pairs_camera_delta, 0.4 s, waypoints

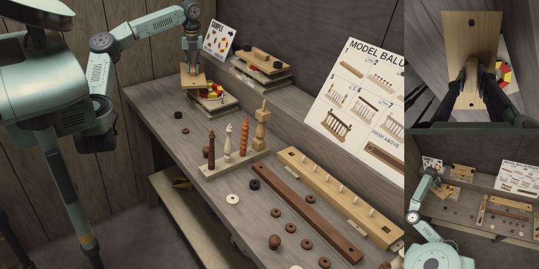R -42 -287 1365, 0 79 61, 100 -5 7, 23. Base. Camera 763, 0 -79 -61

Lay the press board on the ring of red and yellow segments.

position x=+50 y=+33 z=-43 rotation rx=-0.2 ry=-20.3 rz=-16.0 grip=-23 | base forward=+0 left=+0 turn_left=+0.0
